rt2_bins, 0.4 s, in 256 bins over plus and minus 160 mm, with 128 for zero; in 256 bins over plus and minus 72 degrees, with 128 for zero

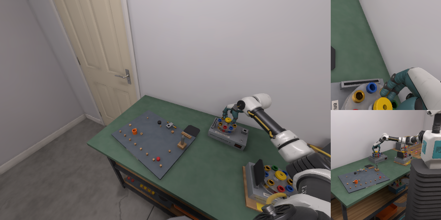R 461 -609 994, -1 0 -100, 99 -12 -1, 40, tips 14 19 124, 23 74 125, 6 74 125, -10 40 66, -21 39 60. Base. Head -22 38. Camera 74 -39 1524, 73 -29 -62, -38 -93 0

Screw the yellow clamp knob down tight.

0 129 127 128 128 127 176 177 128 132 128 128 123 128 128 123 128 128 128 128 128 128 128 128 128 128 128 128
